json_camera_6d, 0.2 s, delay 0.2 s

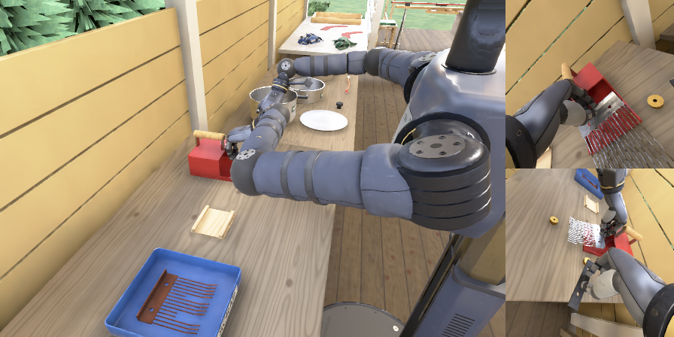R 75 -149 1169, 1 82 57, -59 46 -66, 4, tips 16 33 125, 16 59 126, 7 45 63, -10 43 56, -22 42 51. L -48 -46 1046, -15 77 62, 91 36 -22, 0, tips 18 -42 124, 23 -55 125, 5 -53 125, -12 -49 120, -28 -52 109. Base. Camera 628, 0 -82 -57
{"right": {"position": [0.075, -0.149, 1.169], "rotation": [0.805, 0.338, -0.489, -0.594, 0.464, -0.657], "gripper": 0.004, "thumb": [0.016, 0.033, 0.125], "index": [0.016, 0.059, 0.126], "middle": [0.007, 0.045, 0.063], "ring": [-0.010, 0.043, 0.056], "little": [-0.022, 0.042, 0.051]}, "left": {"position": [-0.048, -0.046, 1.046], "rotation": [0.391, -0.528, 0.754, 0.908, 0.357, -0.221], "gripper": 0.000, "thumb": [0.018, -0.042, 0.124], "index": [0.023, -0.055, 0.125], "middle": [0.005, -0.053, 0.125], "ring": [-0.012, -0.049, 0.120], "little": [-0.028, -0.052, 0.109]}, "base": [0.000, 0.000, 0.000]}

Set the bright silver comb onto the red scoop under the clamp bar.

{"right": {"position": [0.075, -0.149, 1.169], "rotation": [0.805, 0.338, -0.488, -0.594, 0.464, -0.657], "gripper": 0.000, "thumb": [0.018, 0.046, 0.120], "index": [0.018, 0.048, 0.122], "middle": [0.006, 0.044, 0.063], "ring": [-0.010, 0.043, 0.056], "little": [-0.021, 0.041, 0.051]}, "left": {"position": [-0.050, -0.040, 1.051], "rotation": [0.392, -0.529, 0.753, 0.907, 0.357, -0.222], "gripper": 0.000, "thumb": [0.015, -0.075, 0.106], "index": [0.019, -0.037, 0.116], "middle": [0.005, -0.045, 0.121], "ring": [-0.011, -0.045, 0.119], "little": [-0.028, -0.052, 0.109]}, "base": [0.000, 0.000, 0.000]}
